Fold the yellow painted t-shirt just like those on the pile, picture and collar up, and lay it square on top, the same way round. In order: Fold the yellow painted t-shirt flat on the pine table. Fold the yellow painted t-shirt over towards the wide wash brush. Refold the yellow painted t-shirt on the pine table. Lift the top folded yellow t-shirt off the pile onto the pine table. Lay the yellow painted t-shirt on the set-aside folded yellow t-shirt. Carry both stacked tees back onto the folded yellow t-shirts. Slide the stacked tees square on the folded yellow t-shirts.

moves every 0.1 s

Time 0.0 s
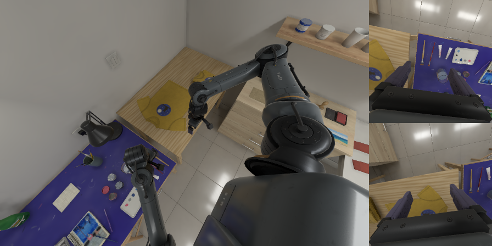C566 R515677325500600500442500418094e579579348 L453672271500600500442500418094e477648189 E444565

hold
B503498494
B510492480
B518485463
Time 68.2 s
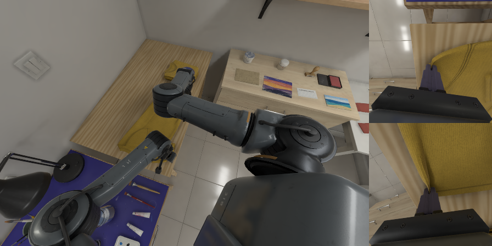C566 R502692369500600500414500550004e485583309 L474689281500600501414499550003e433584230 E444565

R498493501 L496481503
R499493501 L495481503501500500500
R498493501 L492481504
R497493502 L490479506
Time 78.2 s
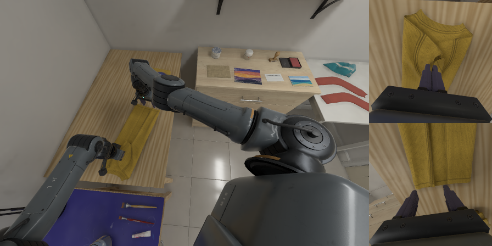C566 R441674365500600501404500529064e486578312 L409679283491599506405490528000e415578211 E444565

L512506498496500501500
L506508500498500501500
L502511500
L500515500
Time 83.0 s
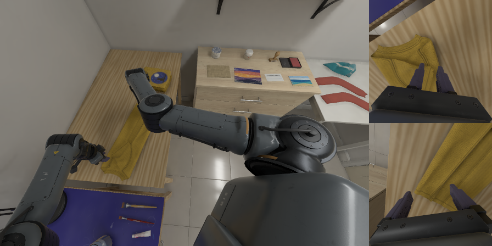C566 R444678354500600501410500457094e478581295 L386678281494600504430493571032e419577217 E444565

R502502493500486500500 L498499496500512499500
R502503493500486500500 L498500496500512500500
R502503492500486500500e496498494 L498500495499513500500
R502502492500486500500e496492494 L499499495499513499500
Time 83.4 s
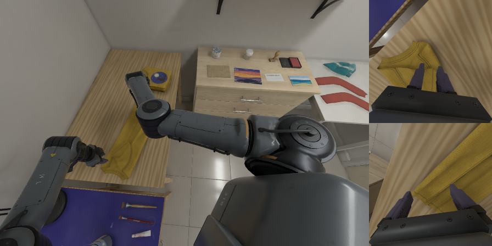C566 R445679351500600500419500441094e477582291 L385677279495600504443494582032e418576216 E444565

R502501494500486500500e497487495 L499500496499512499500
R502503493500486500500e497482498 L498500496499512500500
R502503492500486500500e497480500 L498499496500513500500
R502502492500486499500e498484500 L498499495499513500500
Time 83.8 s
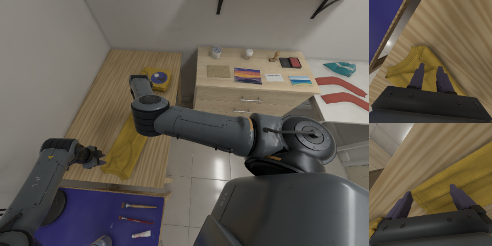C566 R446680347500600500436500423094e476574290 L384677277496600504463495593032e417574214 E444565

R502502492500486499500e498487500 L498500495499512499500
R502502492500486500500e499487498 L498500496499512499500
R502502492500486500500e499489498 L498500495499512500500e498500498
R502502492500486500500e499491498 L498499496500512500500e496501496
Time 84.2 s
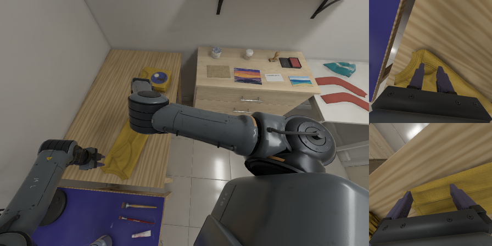C566 R446681344500600500455500411094e475569289 L384677275498600503481497598032e417573214 E444565

R502503492500486500500e500492498 L498500495500512499500e497501495
R502503493500487500500e500493499 L498500495499512499500e499502499
R501510497500492500500e501505500 L499500496499511500500
R500516500e501515501 L499500497499511500500
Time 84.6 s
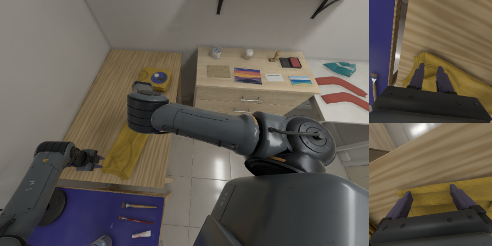C566 R447683341500600500469500405094e475567289 L383677273499600502497498600032e416573213 E444565

R501518499 L498499496499511500500
R500516500 L499499496500510500500
R499512501e501514500 L499500496500509499500e497503497
R500508500e500512498 L498500497499509499500e501505500
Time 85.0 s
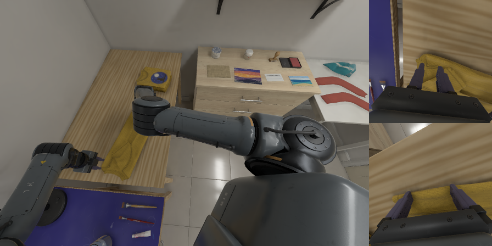C566 R447691342500600500469500405094e476574290 L382677271500600501514499599032e415573212 E444565

R500505499 L498500497499509500500
R500503500 L499500497499509500500
L499500496500508500500
R500500500 L499499497500506500500
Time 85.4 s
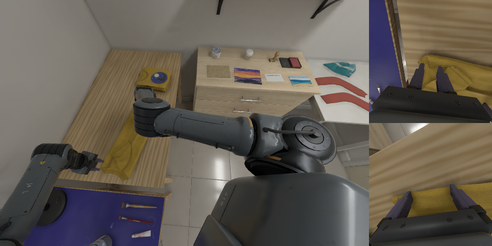C566 R447692342500600500469500405094e476576289 L382677270500600501526499597032e415573212 E444565

R500495499 L499499498499503500500
R500488499e498487499 L500500500
R497476494e497468499
R495467487e499453497
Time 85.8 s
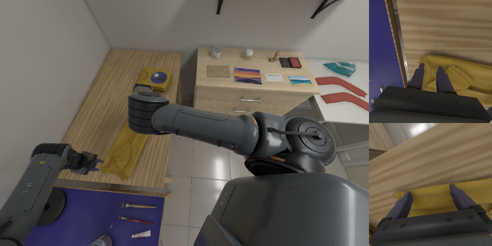C566 R446684340500600500469500405094e475569289 L381677270500600500529500596032e415573212 E444565

R493465482e501452494
R497479486e502471497
R500493495e501491499
hold
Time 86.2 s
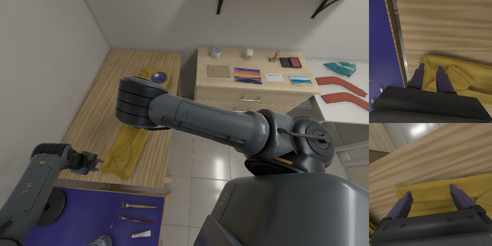C566 R445676335500600500469500405094e475555287 L381677270500600500529500596032e415572212 E444565

hold
hold
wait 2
L500500501
hold
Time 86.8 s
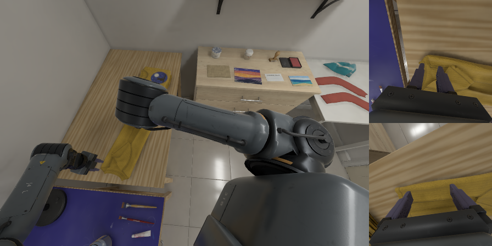C566 R445676335500600500469500405094e475555287 L381676270500600500528500596032e415572212 E444565

hold
hold
R502492507
R505485514e501496502
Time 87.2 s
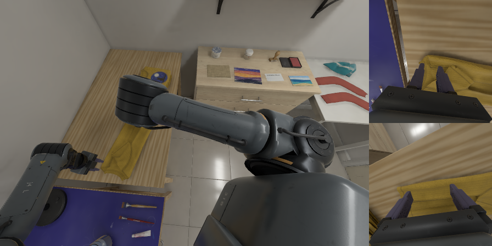C566 R446674337500600500469500405094e476555288 L381676270500600500529500596032e415573212 E444565

R506482517e500499500
R506484515e500500501
R504490509e500501501
Re500501500
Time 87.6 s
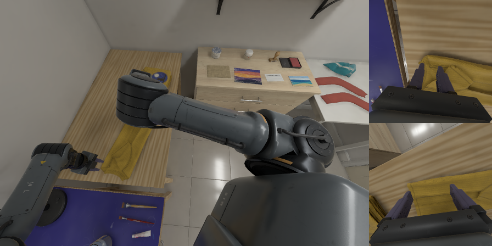C566 R448668342500600500469500405094e476555288 L381677270500600500529500596032e415573212 E444565

R500500500500499500500
hold
R500500500
R499501501
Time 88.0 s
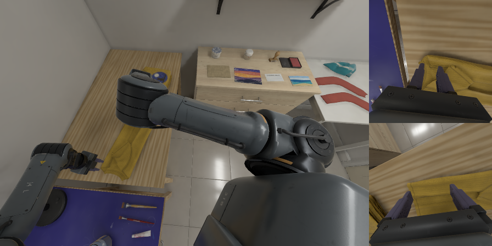C566 R448668342500600500470500405094e476554287 L381677270500600500529500596032e415573212 E444565

R493502509501500501500
R486503517503500503500e500513507
R480503523504500505500e500520508
R477504526505500505500e500523509
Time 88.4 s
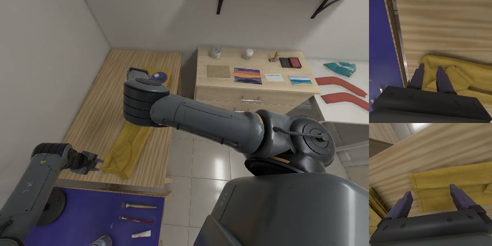C566 R441669351495600505470503405094e476560291 L381677270500600500529500596032e415573212 E444565

R477504528505501505500e502525513
R477504526505500505500e503522515
R480504524505500505500e504517515
R483503520504500505500e505514513
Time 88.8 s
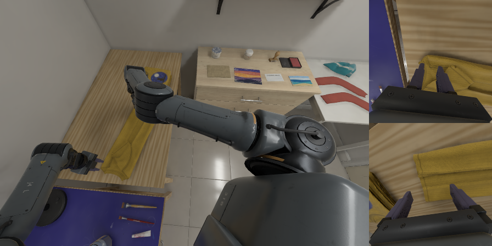C566 R433671361489599511469507405094e478569297 L381677270500600500529500596032e415573212 E444565

R491501512
R497500504
hold
hold
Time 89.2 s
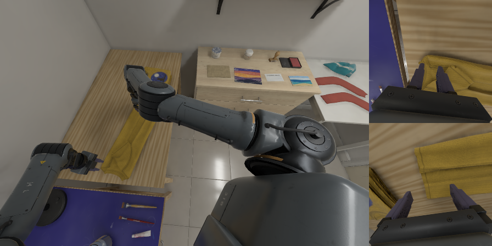C566 R430672364487598513469508405094e479572300 L381677270500600500529500596032e415573212 E444565

hold
Re500508496
Re499515496
Re500516496
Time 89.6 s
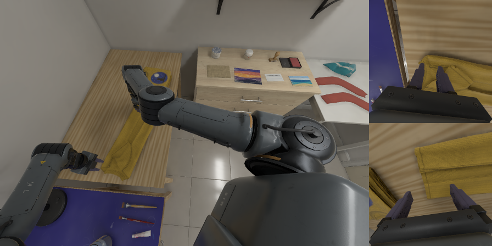C566 R430671364486598513469508405094e479575298 L381677270500600500529500596032e415573212 E444565

Re501515496
Re501516497
Re502516497
Re503516497
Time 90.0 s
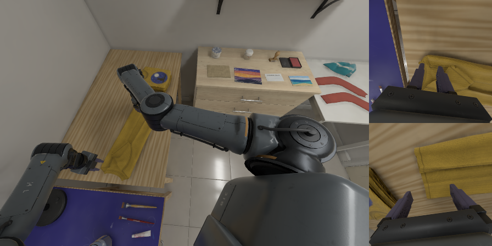C566 R430671364486598513469508405094e479582297 L381677270500600500529500596032e415573212 E444565

Re503514498
Re503514499
Re504515499
Re504514499
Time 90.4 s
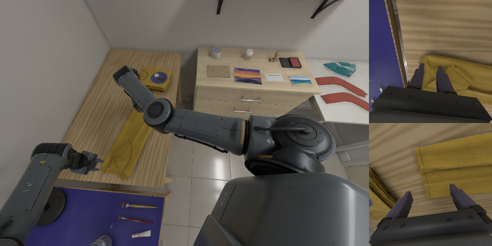C566 R430671364487598513469508405094e480588296 L381677270500600500529500596032e415573212 E444565

Re504513499
Re504513499
Re505513499
Re505513500
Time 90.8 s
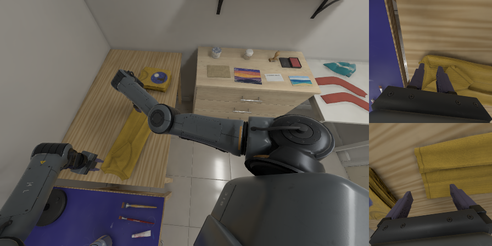C566 R430672364487598513469508405094e482594296 L381677270500600500528500596032e415573212 E444565

Re505513500
Re506514500
Re506513500
Re507515500
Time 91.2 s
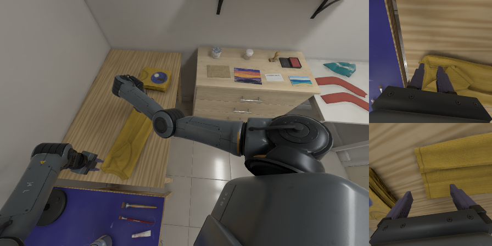C566 R430671364487598513469508405094e485600296 L381677270500600500529500596032e415573212 E444565

Re508516500
Re509516501
Re509516501
Re510516502
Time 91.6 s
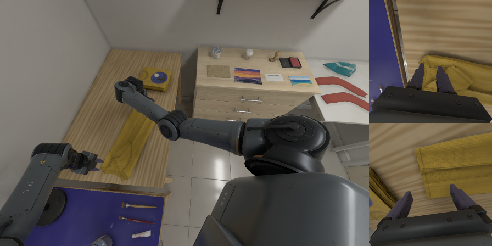C566 R430671364487598513469508405094e488607297 L381677270500600500529500596032e415573212 E444565

Re511516502
Re512516502
hold
hold
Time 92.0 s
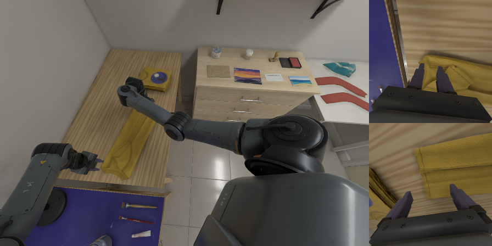C566 R430672364487598513469509405094e492612298 L381677270500600500529500596032e415573212 E444565

R499500500
hold
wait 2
R499499500
R498498501501500500500e502503500
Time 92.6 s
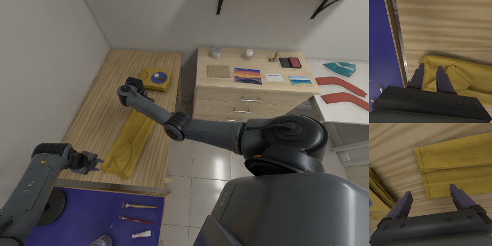C566 R430672364487598513469508405094e492612298 L381677270500600500529500596032e415573212 E444565

R496497502502499501500e503504500
R494497503502499501500e502503500
R491495504503498501500e501502500
R489493504504498502500e501502499
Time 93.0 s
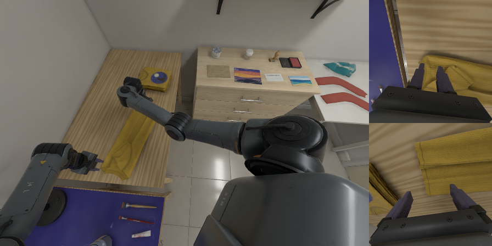C566 R427670365485598516471512405094e493613298 L381677270500600500529500596032e415573212 E444565

R486491503504497503500e502503499
R484490502505496503500e502504499
R482489502506496502500e503504500
R480488499505496503500e503504500
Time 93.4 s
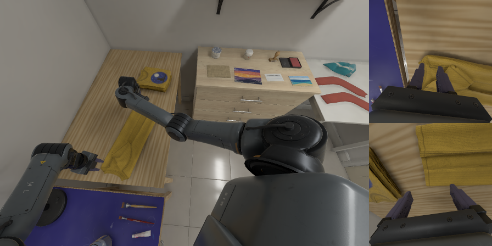C566 R420665367481595523475518405094e494615298 L381677270500600500529500596032e415573212 E444565

R478487496505495504500e503505499
R476487493506493504500e504506498
R474487489506493503500e504505499
R474487485506492503500e504506499
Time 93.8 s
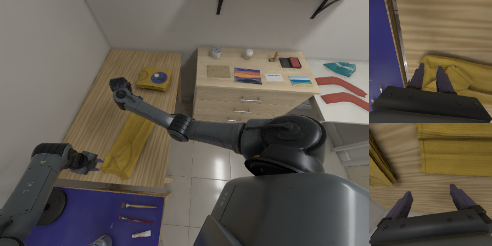C566 R410660364474592529483525405094e495616298 L381677270500600500529500596032e415573212 E444565

R474488481506491503500e505507499
R474489477506491503500e506506500
R475488474507490504500e507508501
R477488474509489505500e510509503
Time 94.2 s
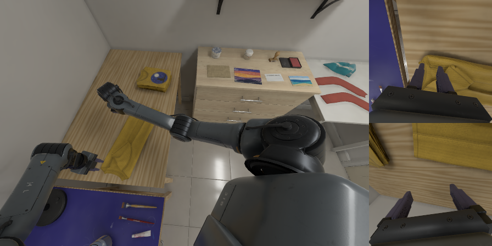C566 R398654354466588534495535406094e498619298 L381677270500600500529500596032e415573212 E444565

R480488477511488506500e513509509
R481484484514486508500e518508518
R485479496517484512500e525507528
R490476504518482515500e530503535
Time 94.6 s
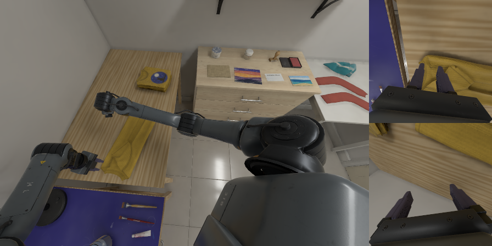C566 R390647347448574544508555417094e506622306 L381677270500600500529500596032e415573212 E444565

R494477505516481515500e533498538
R499480500513480514500e534495539
R504485491509478512500e535491538
R510496479505476509500e537487537
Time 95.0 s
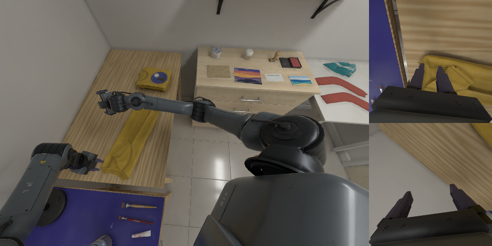C566 R389639346423552537518573434094e521620322 L381677270500600500529500596032e415573212 E444565

R520509466500474506500e538483535
R532525452493472501500e538479533
R543538437484472494500e532476529
R546544430476478487500e517477521
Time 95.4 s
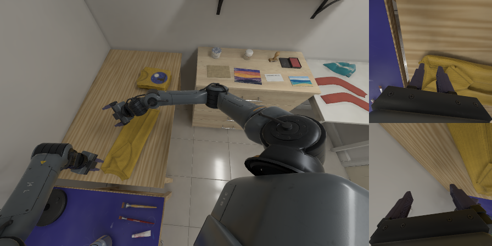C566 R399647329414551505538570440094e536612336 L381677270500600500529500596032e415573212 E444565

R539538432473487482500e500479513
R528529439474494479500e485481506
R519522447477499478500e476483501
R514517453481502477500e470484497
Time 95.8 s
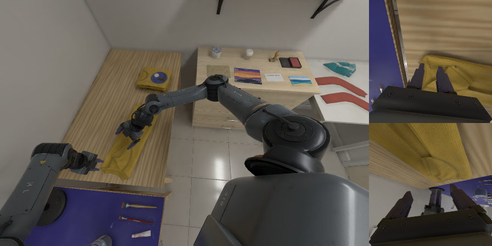C566 R415664297435568466563524426094e532604339 L381677270500600500529500596032e415573212 E444565

R511514459485505477500e467483494
R509512465488508477500e467481493
R509511472492509478500e467481491
R510510479495510478500e469481490
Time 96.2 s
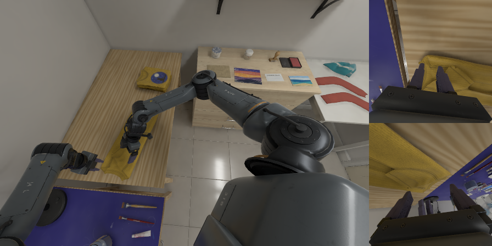C566 R420670281456579458556487418094e518596336 L381677270500600500529500596032e415573212 E444565

R510509484498511479500e471479489
R510508490500513480500e472479488
R510506495502514481500e473478487
R509506500504514483500e476479487
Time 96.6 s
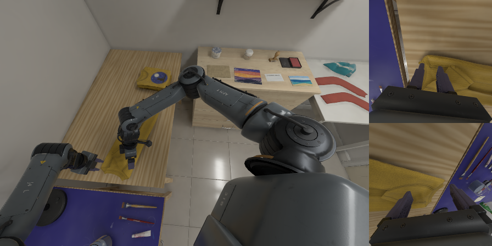C566 R424673276474589464532472409094e506587331 L381677270500600500529500596032e415573212 E444565

R508504504506514485500e479480487
R508502507507514487500e480480487
R507501510507514488500e484481488
R506500512507514489500e486483488
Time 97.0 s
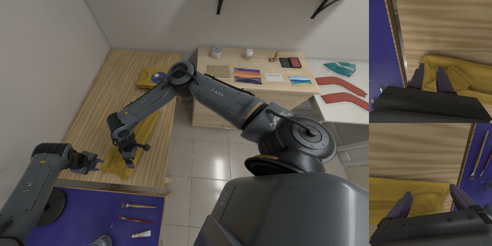C566 R428675279487596476506477403094e498578326 L381677270500600500529500596032e415573212 E444565

R505499512508513491500e488483488
R504498512508512493500e489485489
R503497513508511494500e490486489
R502496513507510495500e491487490
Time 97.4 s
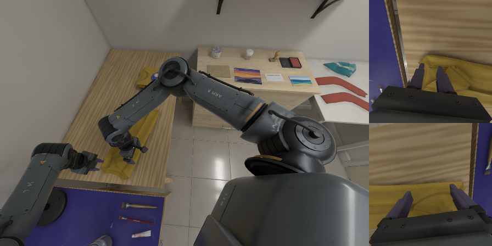C566 R430674285495599489485489402094e492572321 L381677270500600500529500596032e415573212 E444565

R502496511506509497500e493488493
R502497509505508498500e495491495
R502497507504506498500e495493495
R500497506504505498500 Le500502498
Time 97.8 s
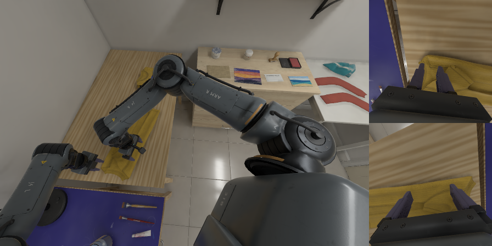C566 R431673289499600497472497404094e490569319 L381678270500600500528500596032e415573212 E444565

R500498505
R500499502501501499500
R500499501
hold
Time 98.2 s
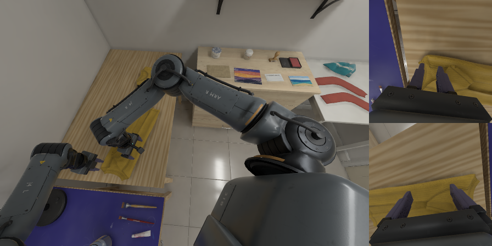C566 R430671290500600500469500405094e489567318 L381677270500600500529500596032e415573212 E444565

hold
hold
hold
R499509500500500501500
R498519501e497509496
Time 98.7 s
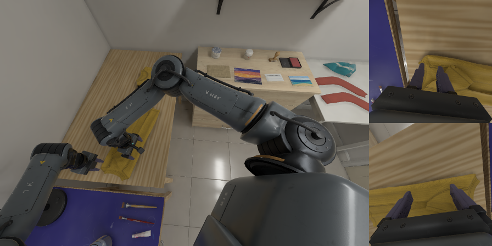C566 R430673290500600500470500405094e489569318 L381677270500600500529500596032e415573212 E444565

R499523500
R499523500
R500523500
R500520500
